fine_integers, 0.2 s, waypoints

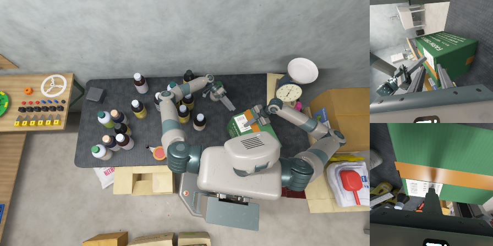R 414 -145 1011, -21 37 -91, -88 -48 0, 0. L 514 -38 1030, -55 -75 -38, 33 22 -92, 40. Base. Camera -56 182 2279, 32 6 -95, 15 -99 -2
41396,-14514,101095,-24686,14660,5521,0,51386,-3809,103024,-9076,-22209,15677,4027,0,0,0

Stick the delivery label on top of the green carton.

44508,-12637,100619,-24690,14618,5503,0,51746,854,104346,-9117,-22207,15694,4027,-10,9,1
